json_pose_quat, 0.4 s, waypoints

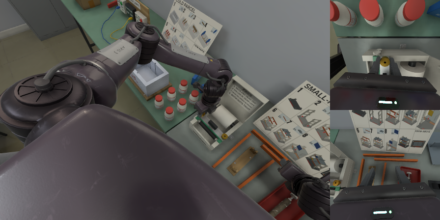R 465 -245 198, 64 -5 -76, -7 -100 0, 59. L 497 140 92, 0 0 -100, 96 -29 0, 26. Base. Camera 104 43 767, 36 33 -87, 67 -75 0
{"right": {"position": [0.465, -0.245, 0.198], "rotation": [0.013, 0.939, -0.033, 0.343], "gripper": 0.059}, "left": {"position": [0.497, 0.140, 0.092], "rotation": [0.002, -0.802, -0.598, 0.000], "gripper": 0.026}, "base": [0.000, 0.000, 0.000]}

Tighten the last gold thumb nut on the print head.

{"right": {"position": [0.465, -0.246, 0.197]}, "left": {"position": [0.497, 0.140, 0.093], "rotation": [0.003, -0.987, -0.162, 0.001], "gripper": 0.000}}
